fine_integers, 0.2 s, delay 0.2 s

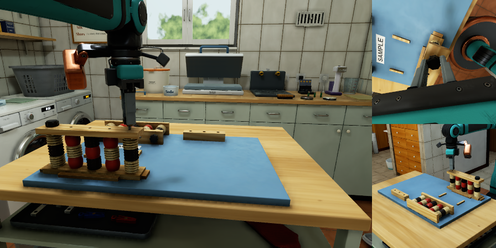R 492 -53 1048, 1 0 -100, -87 -50 -1, 26. Camera -37 -218 1180, 96 6 -26, 6 -100 0
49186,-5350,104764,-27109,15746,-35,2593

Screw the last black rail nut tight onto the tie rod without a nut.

49133,-5384,103694,-27104,15750,-50,0
